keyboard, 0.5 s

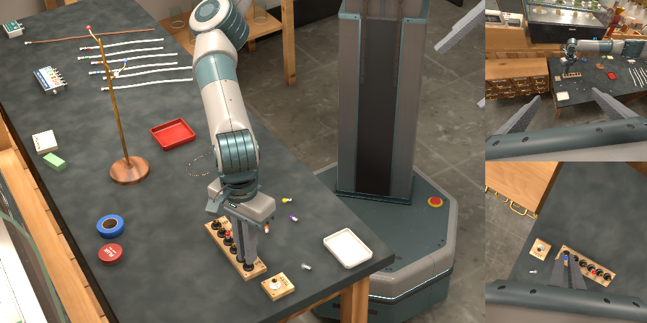R -70 1049 982, 0 100 -1, -77 1 64, 10. L 325 692 1038, -73 68 -9, -35 -26 90, 128. Camera 1898, -5 64 77, 100 8 0

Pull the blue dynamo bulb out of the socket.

R> r2 s1 q2 x3
